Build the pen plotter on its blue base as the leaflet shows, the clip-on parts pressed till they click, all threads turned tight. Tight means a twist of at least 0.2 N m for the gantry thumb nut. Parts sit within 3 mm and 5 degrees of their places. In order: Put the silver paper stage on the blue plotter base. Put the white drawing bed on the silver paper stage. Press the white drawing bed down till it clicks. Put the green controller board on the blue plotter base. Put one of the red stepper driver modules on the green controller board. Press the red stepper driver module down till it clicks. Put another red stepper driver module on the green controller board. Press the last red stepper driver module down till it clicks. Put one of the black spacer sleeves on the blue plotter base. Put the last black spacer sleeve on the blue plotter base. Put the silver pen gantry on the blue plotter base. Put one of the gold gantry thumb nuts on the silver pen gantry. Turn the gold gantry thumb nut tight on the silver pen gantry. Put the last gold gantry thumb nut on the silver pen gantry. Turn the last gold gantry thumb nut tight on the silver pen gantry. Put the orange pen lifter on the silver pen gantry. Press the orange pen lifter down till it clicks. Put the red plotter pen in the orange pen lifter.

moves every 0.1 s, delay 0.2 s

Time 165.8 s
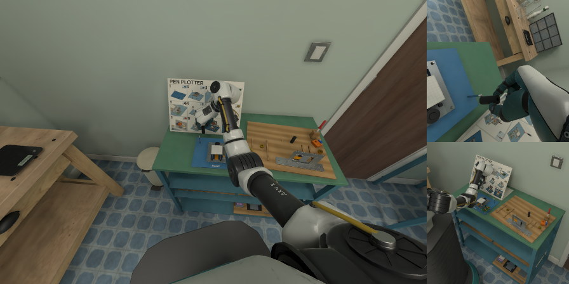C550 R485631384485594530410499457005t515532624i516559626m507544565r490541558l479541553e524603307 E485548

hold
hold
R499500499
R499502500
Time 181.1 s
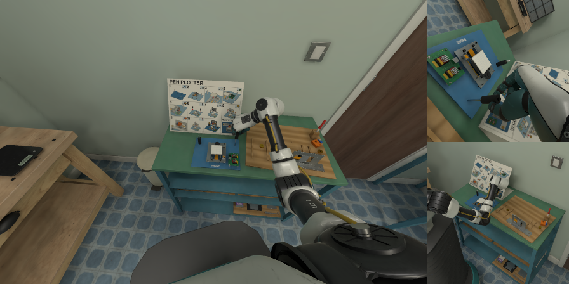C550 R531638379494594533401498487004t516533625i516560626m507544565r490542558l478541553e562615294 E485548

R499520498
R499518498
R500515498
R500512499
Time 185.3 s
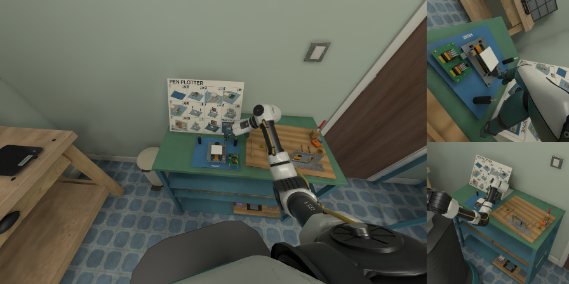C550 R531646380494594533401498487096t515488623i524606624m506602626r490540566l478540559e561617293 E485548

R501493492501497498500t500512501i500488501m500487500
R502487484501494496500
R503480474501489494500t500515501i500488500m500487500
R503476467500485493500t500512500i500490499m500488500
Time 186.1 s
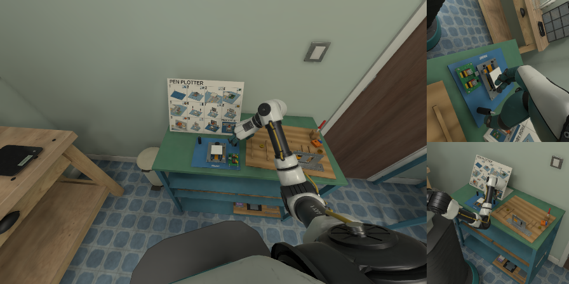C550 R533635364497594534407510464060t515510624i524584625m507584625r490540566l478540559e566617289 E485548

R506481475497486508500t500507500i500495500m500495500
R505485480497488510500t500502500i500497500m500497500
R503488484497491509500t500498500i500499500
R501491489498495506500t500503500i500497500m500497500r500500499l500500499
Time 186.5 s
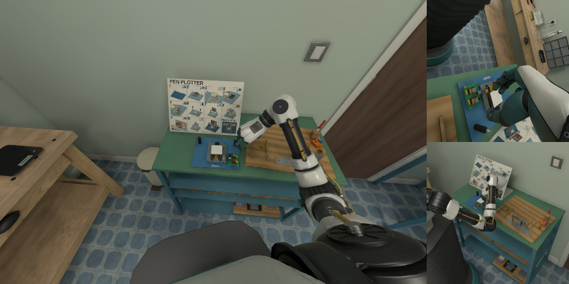C550 R535626352484594529417503444037t515521624i524572625m507573625r490540566l478540559e579613287 E485548

R499494494499497503500t500499500i500501500m499500500r500500501l500499500
Rt500505500i500498500m500498500r500500499
Rt500501500i500501500m500501500r500500501
hold
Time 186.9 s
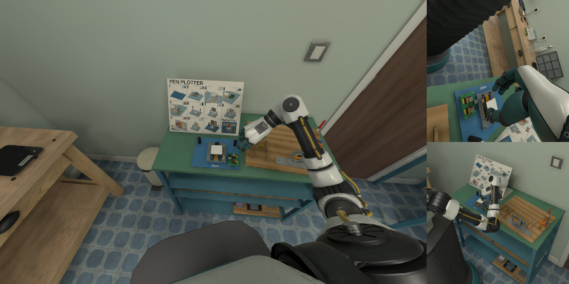C550 R535623348475594525422496438035t515521624i524571625m506571625r490540566l478539559e586608285 E485548

Rm500501500
hold
R500499500
hold
R499499500
hold
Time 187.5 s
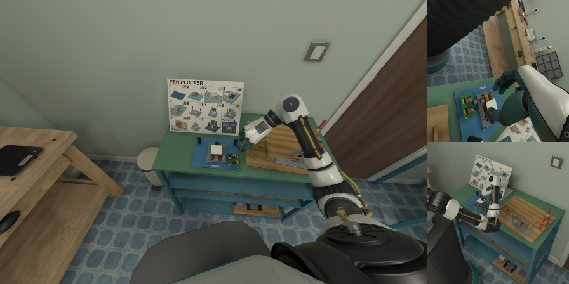C550 R535624348475594525422496438034t515523624i524572625m506572625r490540566l478539559e586608285 E485548

hold
hold
hold
B499498502
B497495504
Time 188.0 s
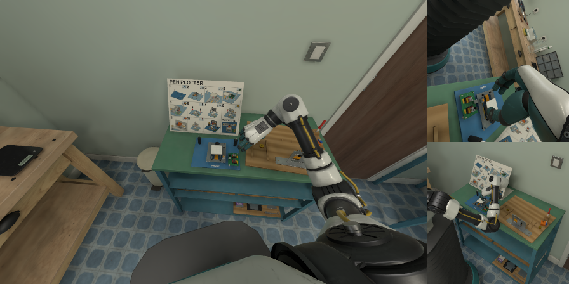C550 R535624349475594525422496438034t515523624i524572625m506572625r490540566l478539559e586608285 E485548

B495492505
B493490507
B492487509
B490485511
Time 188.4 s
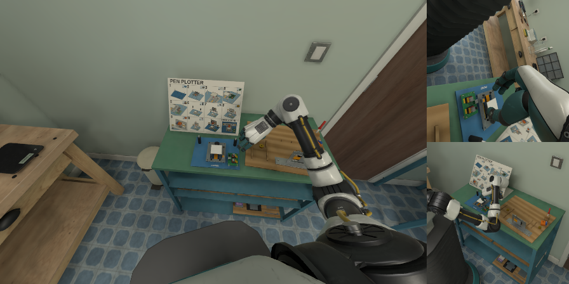C550 R536624349475594525422496438034t515523624i524572625m506572625r490540566l478539559e586608285 E485548

B489483513
B488480514
B486478515
B485476518
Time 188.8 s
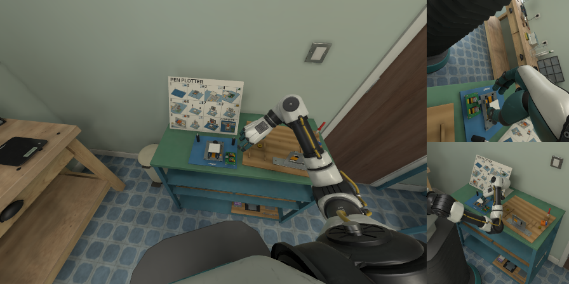C550 R535624349475594525422496438034t515523624i524572625m506572625r490540566l478539559e586608285 E485548

B484474520
B482471520
B481469522
B480468523
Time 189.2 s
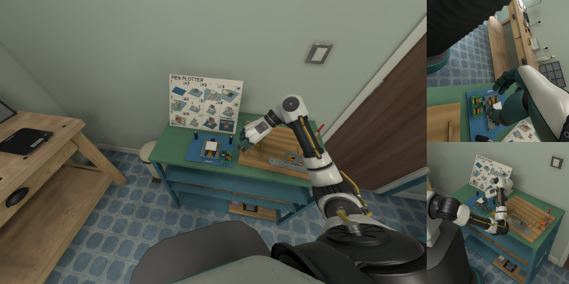C550 R535624349475594525422496438034t515523624i524572625m506572625r490540566l478539559e585608285 E485548

B479467524
B478465525
B478464526
B478463527
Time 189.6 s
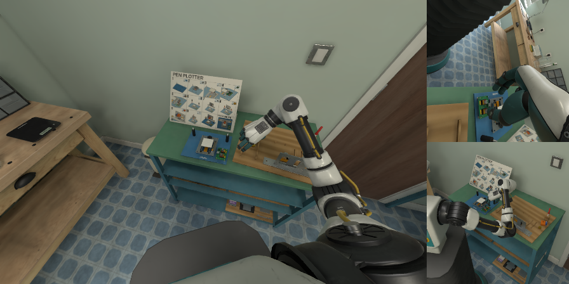C550 R535624349475594525422496438034t515523624i524572625m506572625r490540566l478539559e585608285 E485548

B477461528
B476460529
B475460529
B475460529
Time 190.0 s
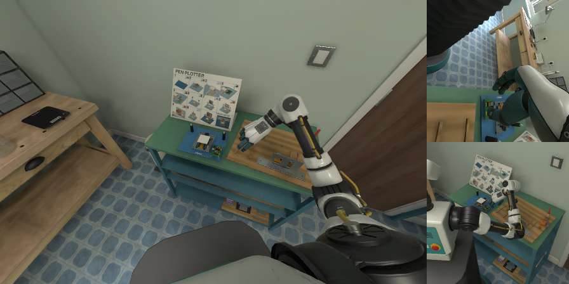C550 R535624349475594525422496438034t515523624i524572625m506572625r490540566l478539559e585608285 E485548

B474458530
B475459530
B475459530
B475459529
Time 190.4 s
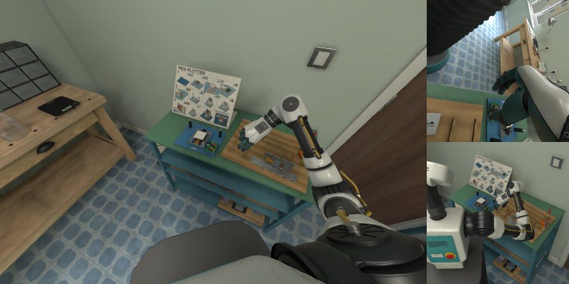C550 R535624349475594525422496438034t515523624i524572625m506572625r490540566l478539559e585608285 E485548

B475458529
B475459529
B476461529
B476461528
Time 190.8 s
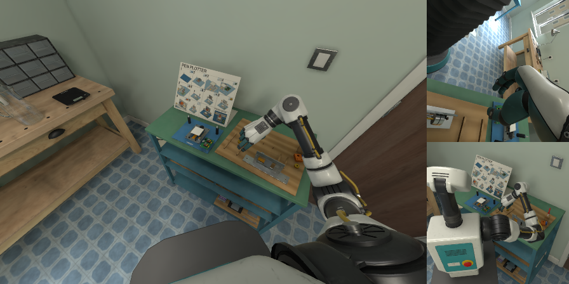C550 R535624349475594525422496438034t515523624i524572625m506572625r490540566l478539559e584608285 E485548

B477462527
B477463526
B478465526
B479466525
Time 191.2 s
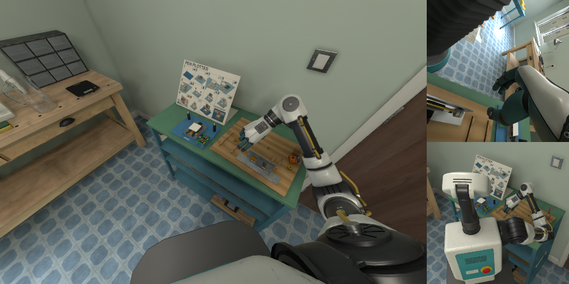C550 R535624349475594525422496438034t515523624i524572625m506572625r490540566l478539559e584608285 E485548

B480468523
B481469522
B482471521
B483473520
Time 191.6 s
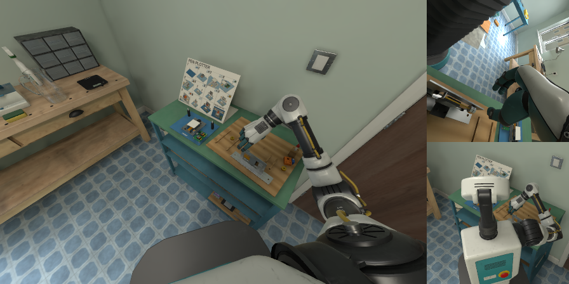C550 R535624349475594525422496438034t515523624i524572625m506572625r490540566l478539559e584608285 E485548

B484475519
B486477517
B487479515
B488481513
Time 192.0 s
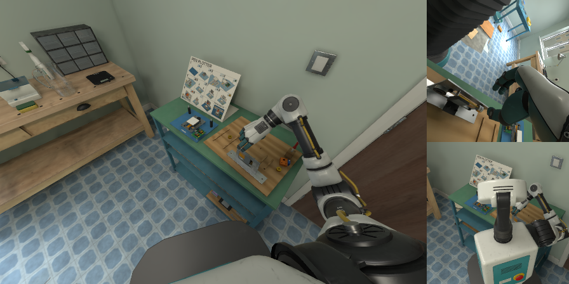C550 R535624349475594525422496438034t515523624i524572625m506572625r490540566l478539559e585608285 E485548

B490484511
B492487510
B493489508
B494491506
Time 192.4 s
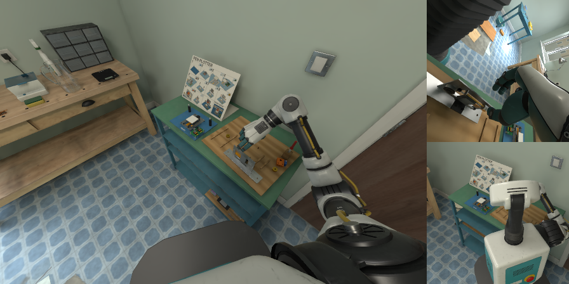C550 R535624349475594525422496438034t515523624i524572625m506572625r490540566l478539559e585608285 E485548

B496494505
hold
hold
hold
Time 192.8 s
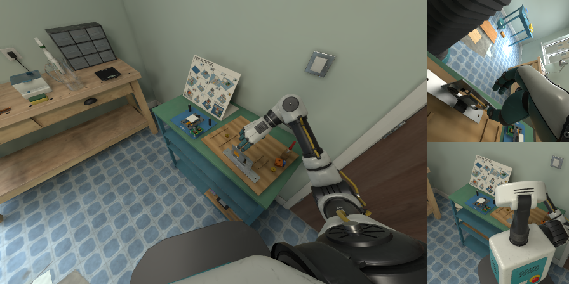C550 R535624349475593525422496438034t515523624i524572625m506572625r490540566l478539559e585608285 E485548

R498507499
R499516498
R499526497500500499500
R498531497
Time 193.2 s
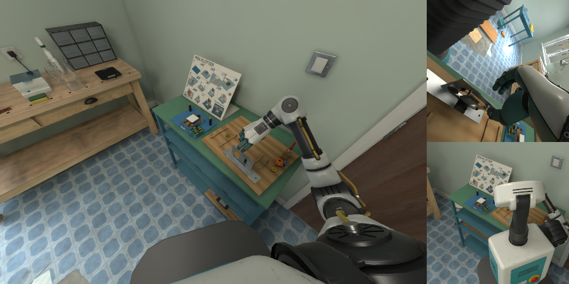C550 R535626349475594525422496438034t515523624i524572625m506572625r490540566l478539559e586609285 E485548

R498528498500500499500
R498522499
R499516499
R499511498
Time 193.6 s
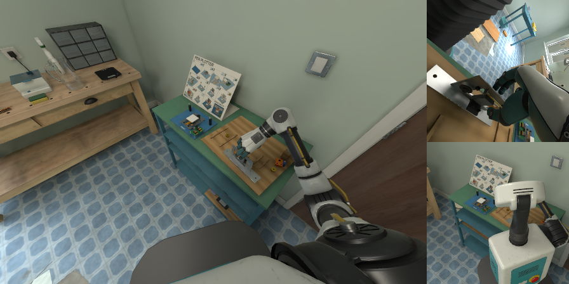C550 R535638348476594525421496438034t515523624i524572625m506572625r490540566l478539559e582614281 E485548

hold
R499500499
hold
hold
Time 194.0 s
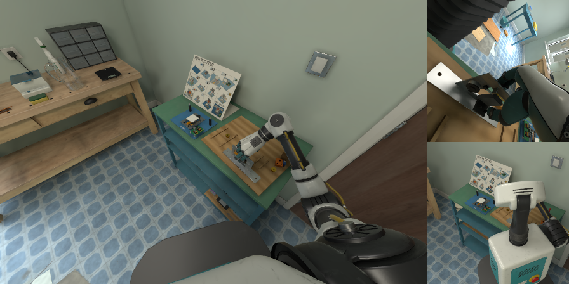C550 R534643348476594525421497438034t515523624i524572625m506572625r490540566l478539559e580616280 E485548

Rt500505500i500495500m500495500
hold
Rt500505500i500495500m500495500
Rt500505500i500495500m500495500
Rt500504500i500495500m500495500
Rt500504500i500495500m500495500
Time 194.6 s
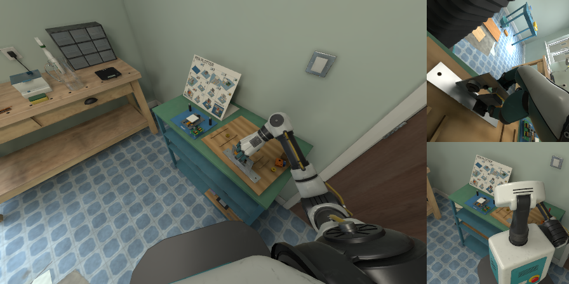C550 R534643348476594525421497438025t515527624i524567625m506567625r490540566l478539559e580616280 E485548

Rt500504500i500495500m500495500
Rt500505500i500495500m500495500
Rt500505500i500495500m500495500
Rt500503500i500495500m500495500
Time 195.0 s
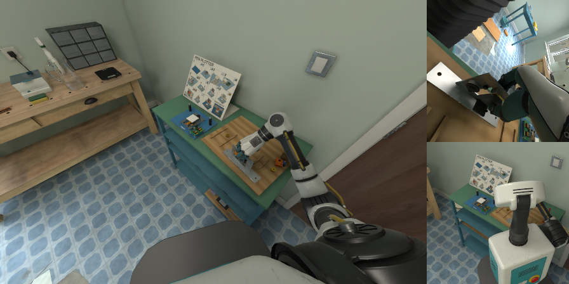C550 R534643348476594525421497438014t515532625i524561625m506561625r490540566l478539559e580616280 E485548

Rt500499500i500494500m500497500
Rt500506498i499497499m500498499r500500499
Rt501515495i498495497m499495497r500500497l501501498
Rt502522492i498493496m499492496
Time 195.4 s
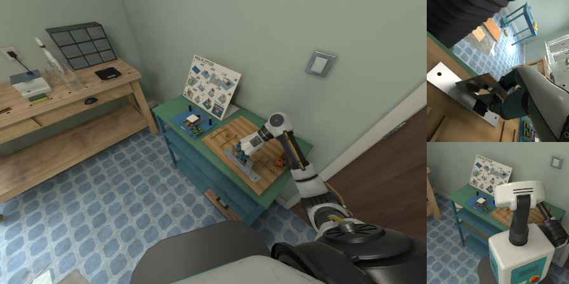C550 R534643348476594525421497438009t515533625i524557626m506557626r490540566l478539559e580616280 E485548

Rt502522492i498491496m499491495r500500497l501501497
Rr500500497
Ri498490496r500500497l501500498
R499498499t502520493r500500497l500500498
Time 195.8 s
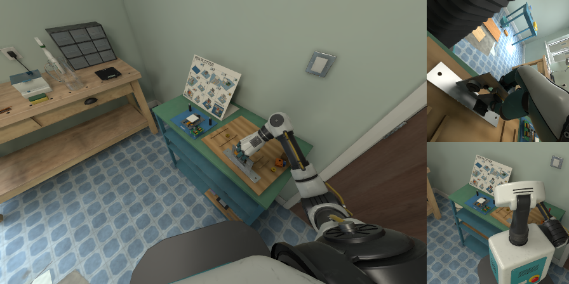C550 R534643348476594525421497438006t515536624i523557625m506557625r490540563l479540557e580616279 E485548

Rr500500497l500500498
R500493499500501500500
R500484500499502500500r500501497l500501498
R501480503498506500500
R502481506497512499500
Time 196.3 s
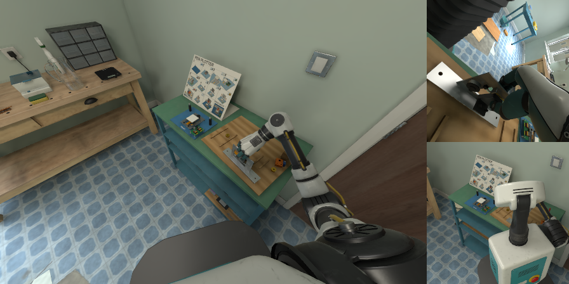C550 R535642348477594525421496439006t515536624i523557625m506557625r490540559l479540554e580616279 E485548

R503485508496517499500r500501498l500501498
R503488508495518500500
R503491508495518500500
R503492508496518499500r499502499
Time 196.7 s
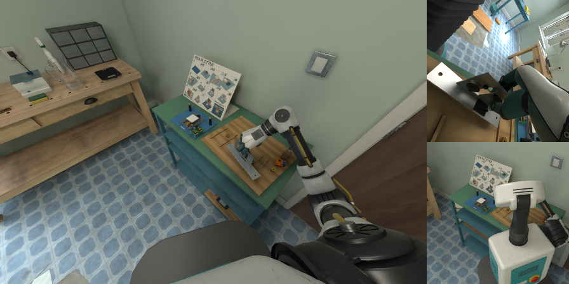C550 R536635351482595524411494455006t515536624i523557625m506557625r490541557l478541552e584613281 E485548

R503492509497519499500
R503492509497519499500
R504492508497518498500
R504492508497518498500
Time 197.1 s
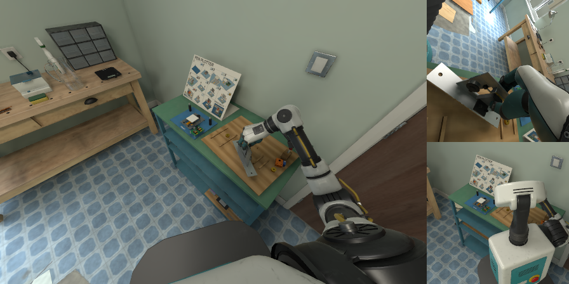C550 R538633355489597522402493481006t515536624i523557625m506557625r490543556l478542551e586611280 E485548

R503492508498518499500
R502492508498519499500
R503492509499519498500
R503492509499518498500
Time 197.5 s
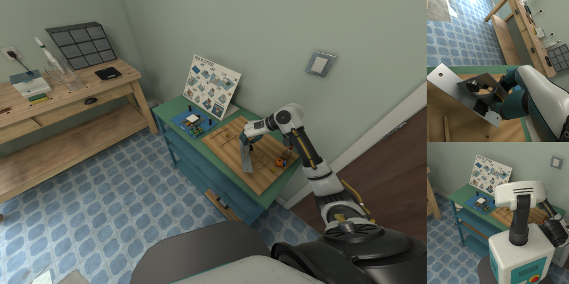C550 R540631359496598519401494509006t515536624i523557625m506557625r490543556l478542551e587611279 E485548

R503493508499519498500
R503492508500519498500
R503492508500519498500
R503492509500518497500
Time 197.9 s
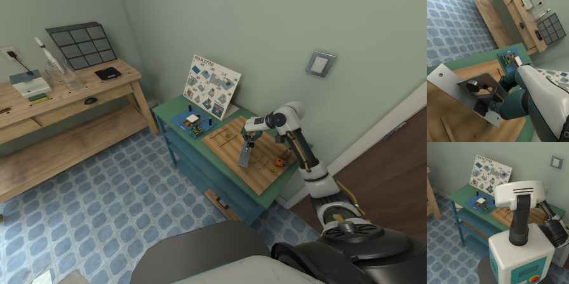C550 R542628363504598517407497536006t515536624i523557625m506557625r490543556l478542551e585613279 E485548

R503492509500518497500
R502492509501518497500
R503492508501519497500
R503492508502518497500
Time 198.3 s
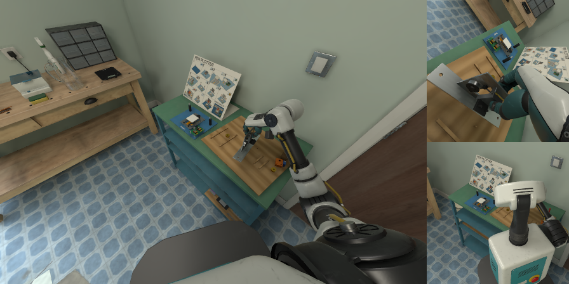C550 R544626367512598515420500560006t515536624i523557625m506557625r490543556l478542551e579616280 E485548

R503492509502518497500
R503493509502518497500
R503493509502518497500
R502492508503518496500
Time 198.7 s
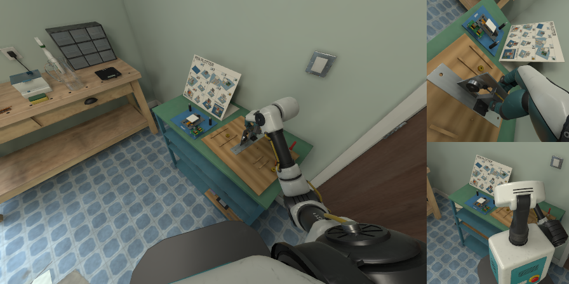C550 R547624371519597513440501580006t515536624i523557625m506557625r490543556l478542551e568620283 E485548

R502492508503519496500
R503492508504518496500
R503492509504518496500
R503492509504518496500
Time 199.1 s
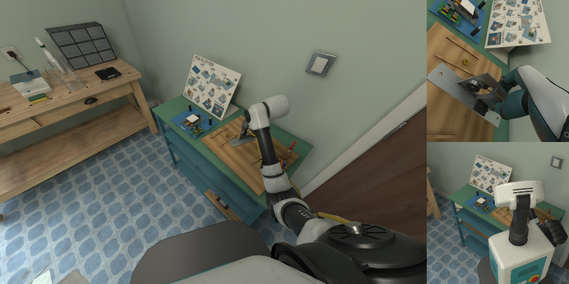C550 R549622375526596510464500593006t515536624i523557625m506557625r490543556l478542551e555623286 E485548

R502493507504515497500
R501494505503511497500
R501495502502507498500
R500496500
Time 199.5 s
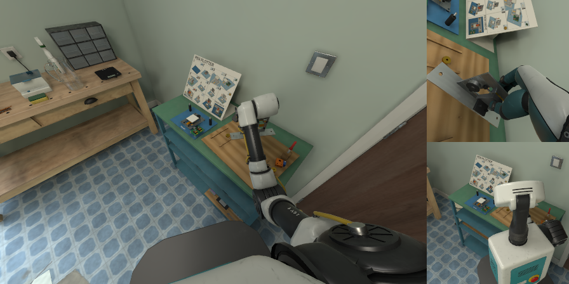C550 R551620379533594509486496599006t515536624i523557625m506557625r490543556l478542551e545622289 E485548

hold
R499498499500500499500
hold
hold
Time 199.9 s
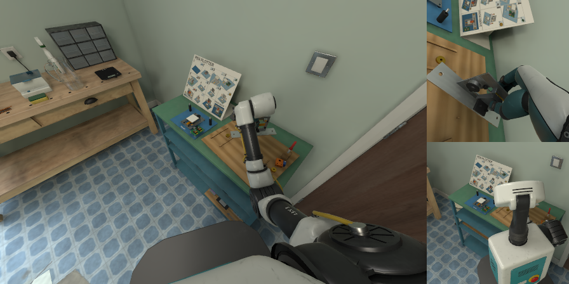C550 R551619380534594508491495599006t515536624i523557625m506557625r490543556l478542551e542622289 E485548

hold
B502503498
B505508495
B508513492
